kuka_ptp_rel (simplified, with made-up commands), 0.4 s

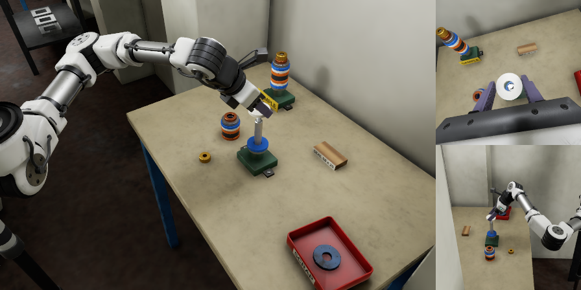R joints -48 94 74 119 -67 -86 116, 777 -99 199, 61 -6 -79, -11 -99 -1, 54. Torso joints 631. Base. Camera 307 -588 716, 41 59 -69, 80 -60 -4

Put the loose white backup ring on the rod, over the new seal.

PTP_REL {A1 -0.27, A2 -1.38, A3 1.87, A4 0.83, A5 2.09, A6 0.82, A7 -0.62}
GRIP(44.1)
